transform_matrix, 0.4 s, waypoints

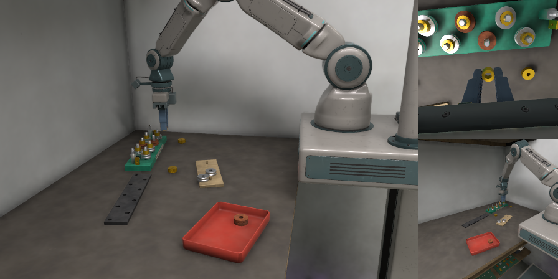R 621 -119 891, 0 0 -100, 17 -99 0, 18. Base. Camera 169 1090 1252, 23 -92 -31, -97 -23 -3
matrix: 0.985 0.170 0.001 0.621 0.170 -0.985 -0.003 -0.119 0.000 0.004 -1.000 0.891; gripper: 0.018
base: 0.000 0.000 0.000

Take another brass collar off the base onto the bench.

matrix: 0.985 0.171 -0.002 0.604 0.171 -0.985 -0.004 -0.121 -0.003 0.004 -1.000 0.825; gripper: 0.000
